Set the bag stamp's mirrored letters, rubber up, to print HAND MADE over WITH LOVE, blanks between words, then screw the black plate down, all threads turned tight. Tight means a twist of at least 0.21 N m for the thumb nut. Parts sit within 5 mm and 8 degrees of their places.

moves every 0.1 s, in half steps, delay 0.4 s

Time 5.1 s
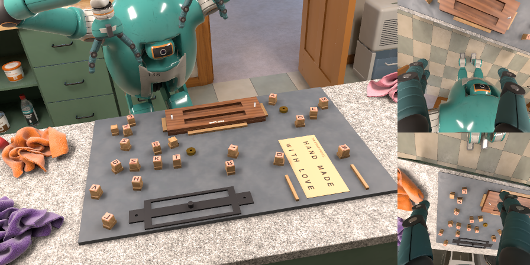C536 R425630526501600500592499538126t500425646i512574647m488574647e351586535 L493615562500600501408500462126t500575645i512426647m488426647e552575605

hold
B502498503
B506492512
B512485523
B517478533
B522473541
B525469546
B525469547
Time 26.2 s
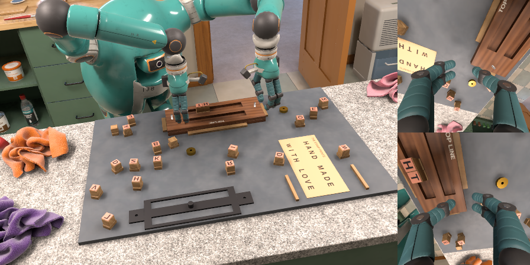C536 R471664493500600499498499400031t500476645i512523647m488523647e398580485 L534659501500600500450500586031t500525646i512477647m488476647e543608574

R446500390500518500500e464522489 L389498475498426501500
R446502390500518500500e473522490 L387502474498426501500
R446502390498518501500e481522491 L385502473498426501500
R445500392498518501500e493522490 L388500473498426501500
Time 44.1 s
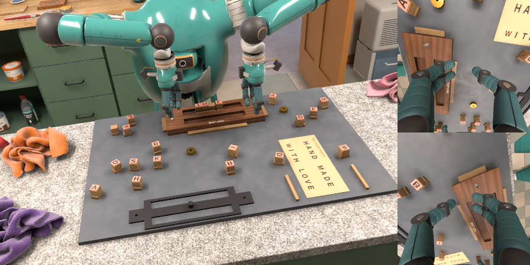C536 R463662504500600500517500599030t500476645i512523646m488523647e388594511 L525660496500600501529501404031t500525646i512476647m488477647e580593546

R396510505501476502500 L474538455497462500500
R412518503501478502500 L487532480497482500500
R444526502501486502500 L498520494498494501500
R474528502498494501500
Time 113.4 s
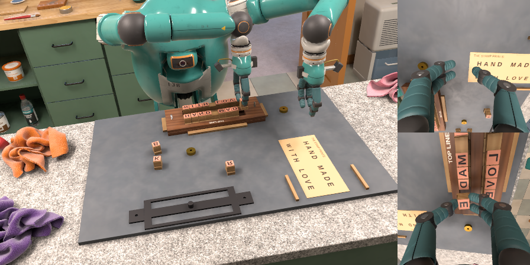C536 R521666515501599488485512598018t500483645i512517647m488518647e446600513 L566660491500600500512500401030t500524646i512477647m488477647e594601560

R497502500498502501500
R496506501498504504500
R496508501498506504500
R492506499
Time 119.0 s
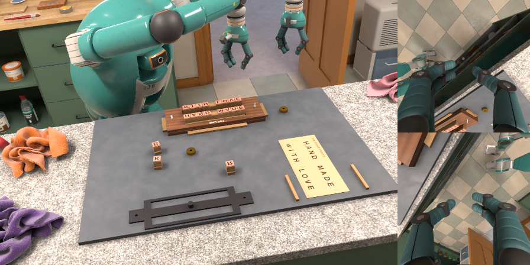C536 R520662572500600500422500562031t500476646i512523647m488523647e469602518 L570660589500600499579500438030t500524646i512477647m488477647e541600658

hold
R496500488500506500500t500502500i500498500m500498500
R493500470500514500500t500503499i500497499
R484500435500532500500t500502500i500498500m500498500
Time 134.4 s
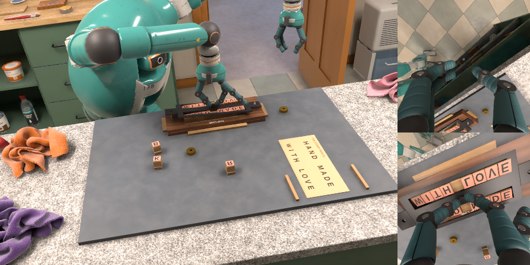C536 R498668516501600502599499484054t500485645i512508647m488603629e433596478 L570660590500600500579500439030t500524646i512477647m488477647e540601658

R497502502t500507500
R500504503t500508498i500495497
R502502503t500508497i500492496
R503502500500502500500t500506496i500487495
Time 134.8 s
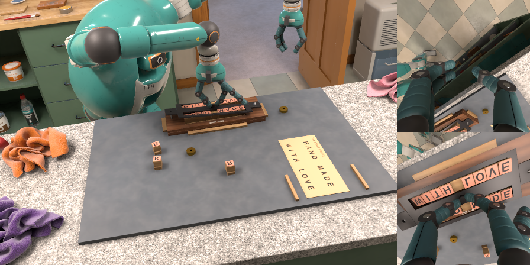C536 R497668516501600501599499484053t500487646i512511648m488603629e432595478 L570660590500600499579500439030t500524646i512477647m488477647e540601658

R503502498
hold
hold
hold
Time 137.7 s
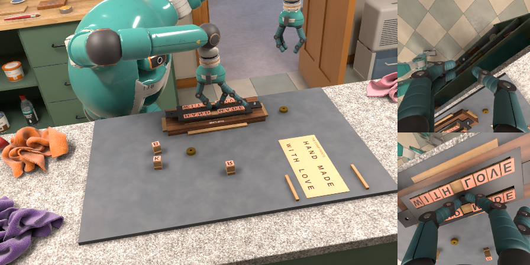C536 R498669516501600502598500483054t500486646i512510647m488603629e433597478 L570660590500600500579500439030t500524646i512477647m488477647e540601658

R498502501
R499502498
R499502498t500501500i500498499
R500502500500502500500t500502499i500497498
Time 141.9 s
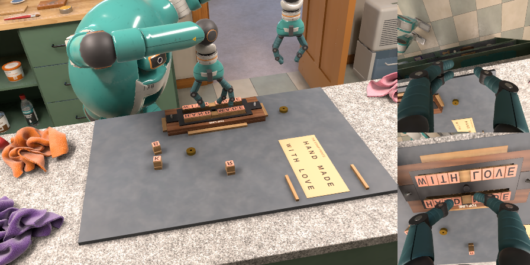C536 R495665512501600502599499517052t500472645i512526646m488557647e430597476 L564660566500600500600500497037t500528646i512474647m488474647e543600640

R480500453497400500500m500488500e469512485 L474526385499410498500
R479502455497402500500m500488500e470512487 L478548407499426498500
R479500455500402500500m500488500e472512489 L487548442497454500500
R478498454500400500500t500505498i500496499m500498499e470510490 L497534475497478500500
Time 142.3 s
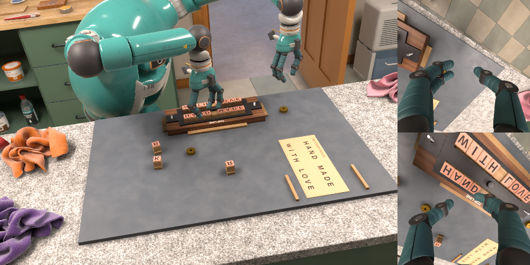C536 R490664500501600502555498584045t500472645i512526646m488541647e420601471 L557660534500600500568500573037t500528646i512474647m488474647e535599605

R479498455498400501500t500501500i500501500m500497500 L501520494
R479500455498402501500t500499500i500501500m500497500
R478502454500400500500
R479502455500404500500e471504494
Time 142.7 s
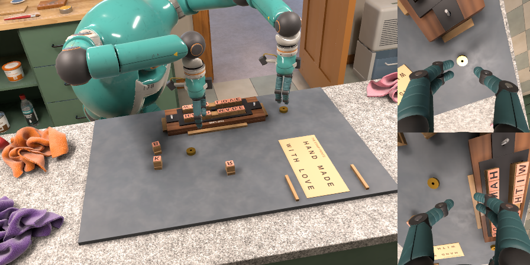C536 R486665490500600501484499599038t500473645i512526646m488529647e413603468 L554669521500600500536500593037t500528646i512474647m488474647e529606591

R482508459500412500500
R485514466500426500500
R492524479500452500500
R497526490499478498500
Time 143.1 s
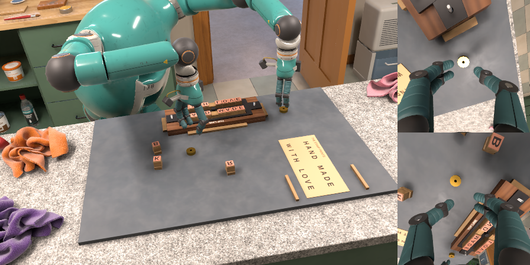C536 R481665480500600500422500563037t500473645i512526646m488527647e407606467 L554670520500600500536500593037t500528646i512474647m488474647e529607591

R498520497
R498506501498498501500
hold
hold
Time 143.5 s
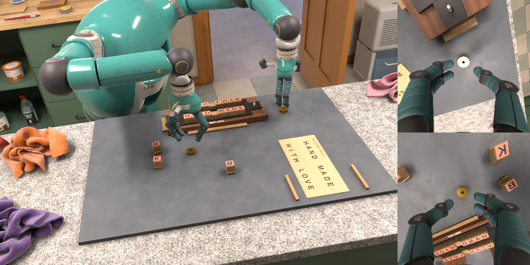C536 R479669475500600500405500530037t500472645i512526646m488526647e404608466 L554670520500600500536500593037t500528646i512474647m488474647e529606591

R500502500
R502506499 L498504501
R503508498 L498508501
R504510495 L500512503
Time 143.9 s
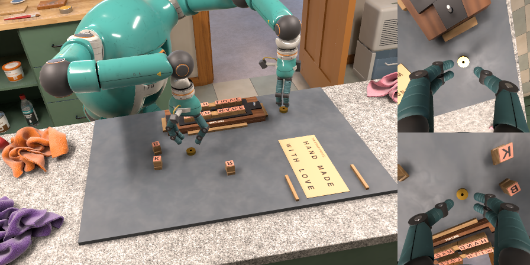C536 R479670475500600500404500529037t500472645i512526646m488526647e404609465 L554670520500600500536500593037t500528646i512474647m488474647e529606591

R504510495 L500512503
R503510498502500499500 L498510501
R503510498 L498510501
R502510496 L498512501
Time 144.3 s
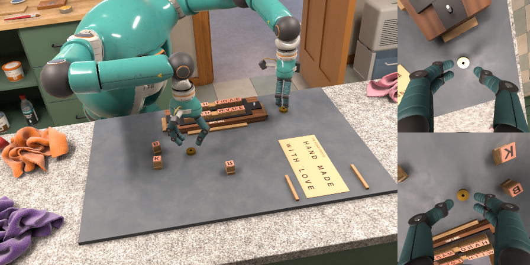C536 R479672474500600500404500529037t500472645i512526646m488526647e405609465 L554672521500600500536500593037t500528646i512474647m488474647e529607591

R500512497 L500512500
R502512499 L500510500
R500512500 L500510500
R500510500 L500512500
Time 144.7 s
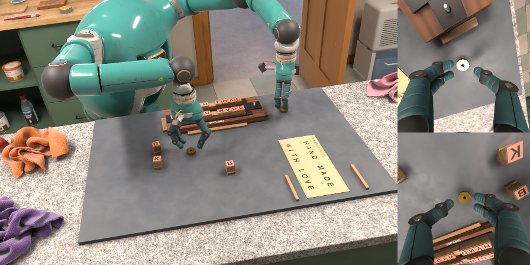C536 R480674474500600500404500529037t500472645i512526646m488526647e405610465 L554674521500600500536500593037t500528646i512474647m488474647e530607591

R501510502 L500512500
R501512502 L500512500
R500510500 L500510500
R500508500 L500508500
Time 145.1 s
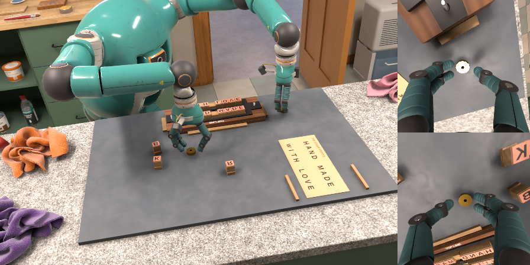C536 R480676474500600500404500529037t500472645i512526646m488526647e405611465 L554676521500600500536500593037t500528646i512474647m488474647e530608592

R500506500 L500506500
R500506500 L500506500
R500504500 L500504500
R500504500 L500504500
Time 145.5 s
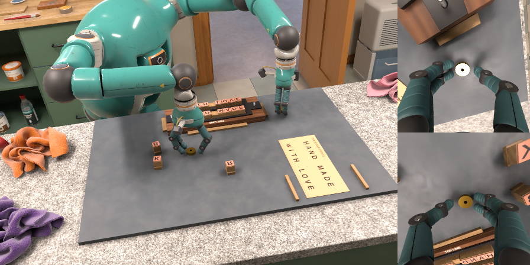C536 R480678474500600500404500529037t500472645i512526646m488526647e405612465 L554678521500600500536500593037t500528646i512474647m488474647e530610591

L500506500
R500500500 L500500500i500499500
hold
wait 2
Rm500501500
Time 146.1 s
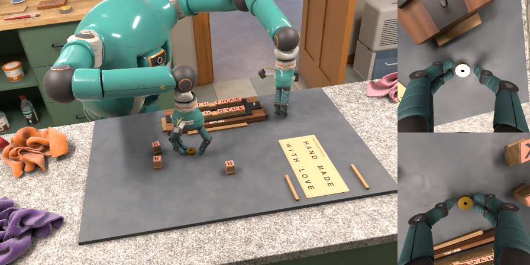C536 R480679474500600500404500529037t500472645i512526646m488526646e405613465 L554679521500600500536500593037t500528646i512474647m488474647e531610591

hold
Rt500502500i500497500m500497500 Lt500496500i500503500m500504500
Rt500504500i500496500m500496500 Lt500495500i500505500m500505500
Ri500496500m500495500 Lt500495500m500505500
Rt500504500i500496500m500495500 Lt500495500i500505500m500505500
Rt500504500i500496500m500496500 Lt500495500i500505500m500505500
Rt500504500i500496500m500496500 Lt500495500i500505500m500505500
Rt500504500i500496500m500496500 Lt500495500i500505500m500505500
Rt500504500i500496500m500495500 Lt500498500i500501500m500501500
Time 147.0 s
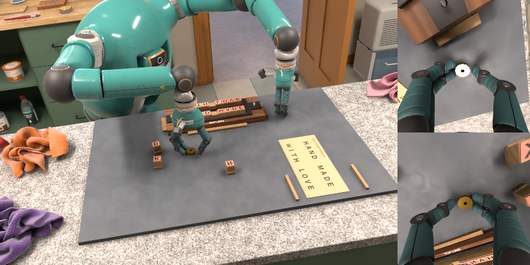C536 R480679474500600500404500529029t500476645i512522646m488522646e405613465 L554679521500600500536500593027t500522646i512478647m488479647e531610591

Rt500499500i500501500 Lt500495498i500503499m500504499
Rt500502499i500498499m500498499 L500502500t500491496i500506497m500506497
Rt500506497i500496498m500496498 Lt500490496i500508497m500508497
Rt500508498i500495499 Lt500492497i500506498m500506498
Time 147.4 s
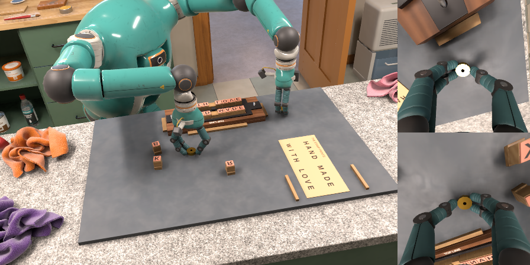C536 R480679474500600500404500529022t500480645i512519647m488518647e405613465 L554679521500600500536500593021t500520646i512481647m488482647e531610591

R500498500t500505498i500497499m500497499 L500498500t500493498
R500486500t500505499i500496499 L500488500
R500470500m500496499 L500470500
R494442515500492500500 L488442501500502500500
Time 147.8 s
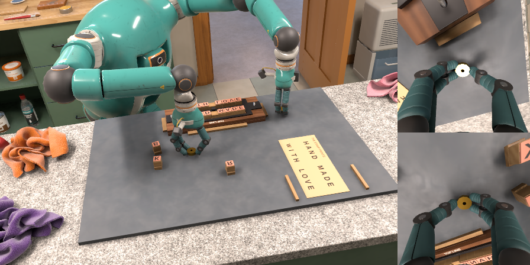C536 R480679474500600500404500529021t500480645i512518646m488517646e405613465 L554679521500600500536500593019t500518645i512482646m488483647e531610591

R485422534500480500500i500495499 L470422503500504500500
R470436567500460500500 L438436506500510500500
R457466599498442501500t500506498m500495499e482480503 L410466509502514499500
R451488616498432501500t500508497i500494498m500495498e494482505 L409488508502514499500
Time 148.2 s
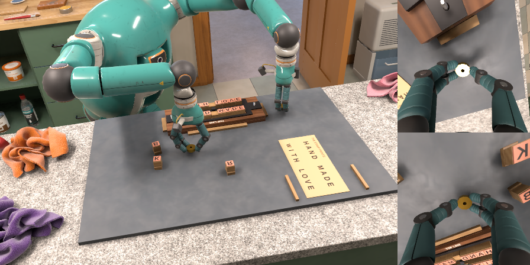C536 R480675474500600500404500529020t500481645i512519646m488518646e405612465 L553675521500600500536500593019t500519645i512482646m488483647e530609592

R449496620500428500500m500494498e498486504 L423496507501512502500
R456502605501438502500t500509497i500493498 L455506506
R463504582501452502500m500494498 L482514503
R480508547501472502500 L499510498500500500500
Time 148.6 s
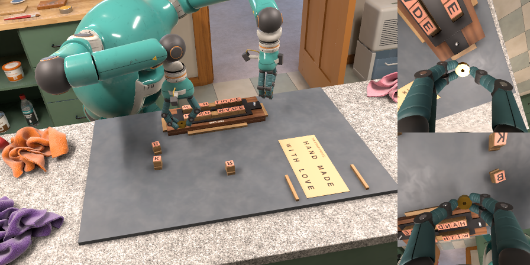C536 R473663491500600499400500495020t500481645i512518646m488517646e402607466 L539663523501600500544499590019t500519645i512482646m488483647e530599596

R493514520501488502500
R499512506
L500500500
hold
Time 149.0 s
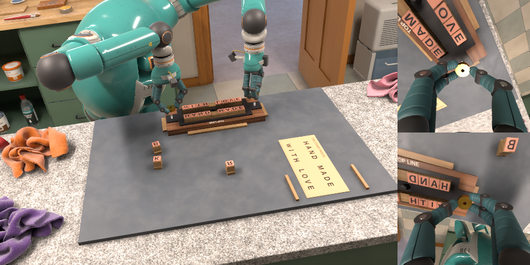C536 R464664512500600499411500454019t500482645i512518646m488517646e404605466 L530665524500600501547499588019t500519646i512482646m488483647e530596597

hold
R500502500 L500502500
R500504500 L500506500
R501506502 L498510501498500501500
R501508502 L498512501
R501508502502500499500 L500512503
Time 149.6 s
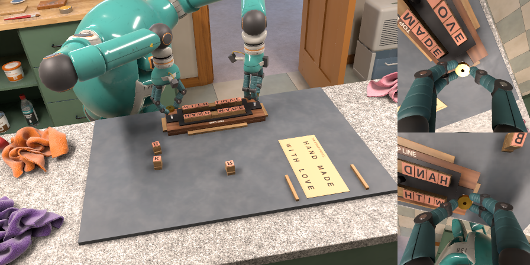C536 R464665513500600500412500453019t500482645i512518646m488517646e405605466 L530665523500600501547499588019t500519646i512482646m488483647e530597597

R500508500 L501510502
R500508500 L500508500
R500508500 L500508500
R500508500 L500508500
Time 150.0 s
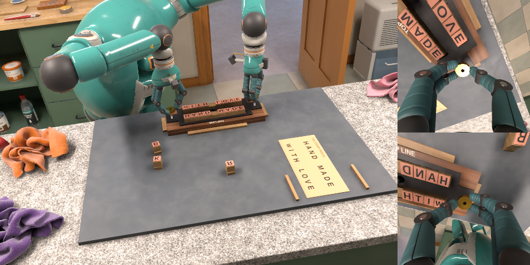C536 R464667513500600500412500453019t500482645i512518646m488517646e405606466 L530667524500600500547500588019t500519646i512482646m488483647e530598597

R500508500 L500508500
R500508500 L500510500
R500506500 L500508500
R500506500 L500506500
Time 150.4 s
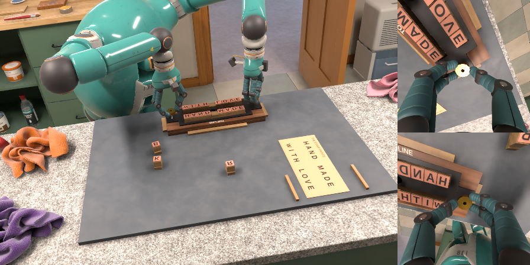C536 R464669513500600500412500453019t500482645i512518646m488517646e405607466 L530669524500600500547500588019t500519645i512482646m488483647e531598597

L500506500
R500502500
L500502503
L500500500t500491497i500507498m500507498
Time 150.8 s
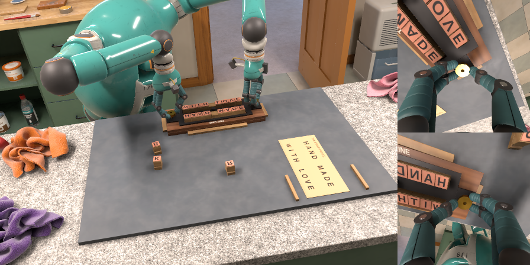C536 R464670513500600500412501453019t500482645i512518646m488517646e405608466 L530671524500600500547500588019t500519645i512481646m488483647e531599597

L500500500i500508498
R500498500
hold
hold
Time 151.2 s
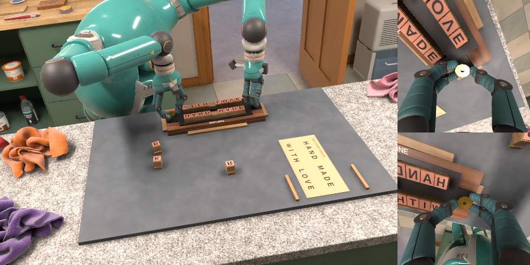C536 R464671513500600500412501453019t500482645i512518646m488517646e405608466 L530671524500600500547500588019t500518645i512481646m488482647e531599597

hold
L500500503500502500500t500493497i500506498m500505498
R501500502500504500500 L498502501500506500500
R501502502500518500500 L498502501500518500500t500492497i500507498m500506498
R502502499500548500500i500492497 L498502501500546500500t500491497m500507498
R502502499500576500500 L498502501500574500500t500490497i500508498m500508498
